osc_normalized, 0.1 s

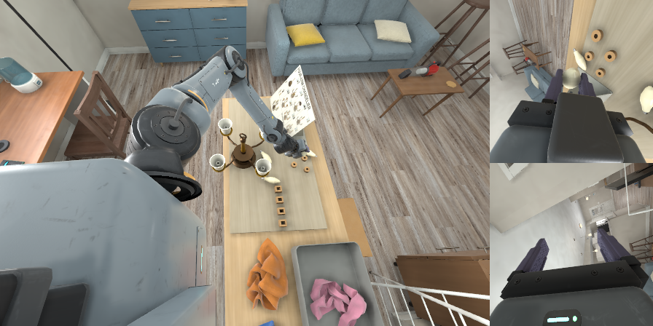R 579 -396 1560, 98 -5 18, 18 24 -95, 94. L 496 496 1009, 65 21 -73, -75 5 -66, 33. Base. Head 85 63. Camera 165 62 1801, 4 44 -89, 100 -9 0

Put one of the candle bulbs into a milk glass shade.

[0.000, 0.000, 0.000, 0.000, 0.000, 0.000, -1.00, -0.060, 0.071, 0.046, -0.204, -0.065, 0.171, 0.39, 0.000, 0.000, 0.000, 0.000, 0.000]
